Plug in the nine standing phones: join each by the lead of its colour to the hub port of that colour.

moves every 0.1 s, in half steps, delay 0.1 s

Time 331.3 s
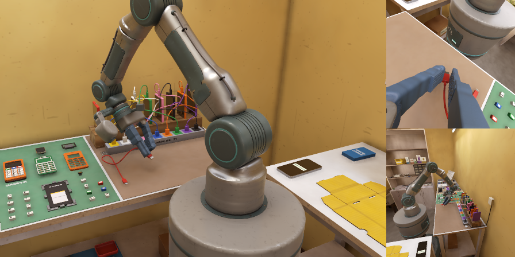C523 R468636523551578463439503421014e481515502

R486480534526510526500
R484484540525510526500
R483490547525512529500
R482492552527512530500
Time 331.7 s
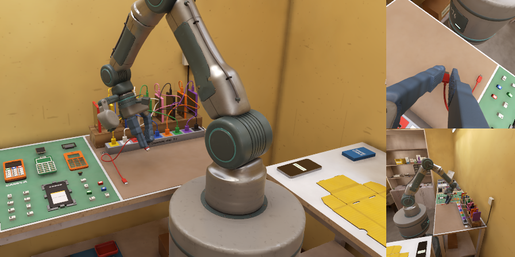C523 R465633531533591474432504427014e490508498

R482494553528512529500
R481494552527514527500
R481494554526514525500
R481492553527512524500
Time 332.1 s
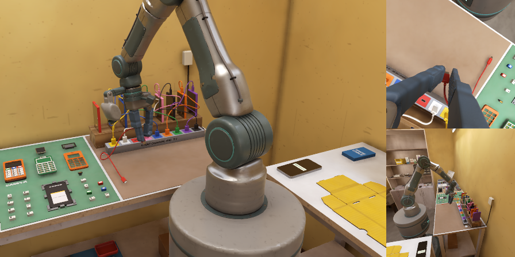C523 R461633542513599490425503434014e496504496

R481492555526512525500
R481492554526512525500
R482492555525512523500
R481492554524510521500
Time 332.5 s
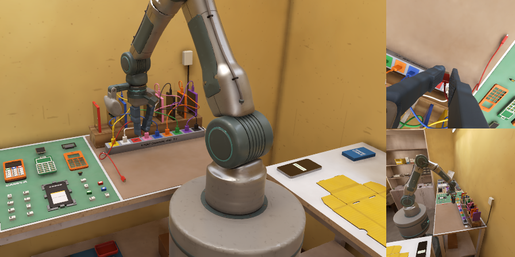C523 R456632554497600507419501441014e500501495

R483500550522510521500
R485510546521510519500
R489520538518510517500
R491524532515508514500
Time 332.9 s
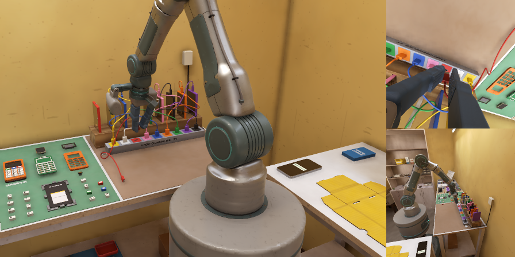C523 R453634564485597521415498447014e501502497

R493522522510506511500
R496514514508504507500
R499506506
R502500501502502501500
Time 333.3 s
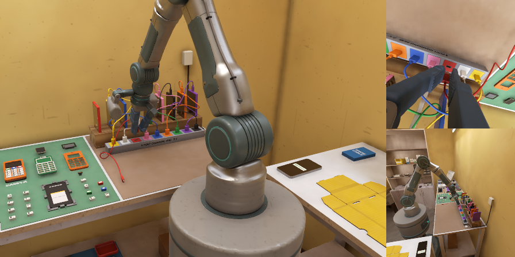C523 R452637567481595527413497450014e500504499

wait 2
R501496498
hold
R501498498
R499506493496500503500
